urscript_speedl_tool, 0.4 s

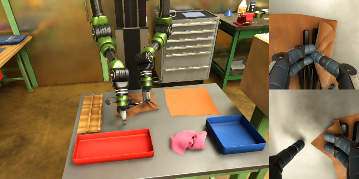R -82 692 798, -1 100 4, -12 -4 99, 35, tips 0 -27 146, 12 26 147, -12 26 147. L 44 663 912, 0 100 0, 13 0 -99, 0, tips 0 2 141, 12 -6 145, -12 -7 145. Base. Camera 1560, -2 54 84, 100 4 0

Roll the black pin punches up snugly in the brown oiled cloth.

speedl(in_tool([-0.003, 0.004, 0.001, 0.00, 0.00, 0.00]), a=5) # right
rq_move(201) # right
set_thumb([0.000, 0.027, -0.009]) # right
set_index([0.000, -0.008, -0.002]) # right
set_middle([0.000, -0.012, -0.002]) # right
speedl(in_tool([0.000, 0.000, 0.000, 0.00, 0.00, 0.00]), a=5) # left
rq_move(255) # left
set_thumb([0.000, 0.000, 0.000]) # left
set_index([0.000, 0.000, 0.000]) # left
set_middle([0.000, 0.000, 0.000]) # left
set_base([0.000, 0.000, 0.000])
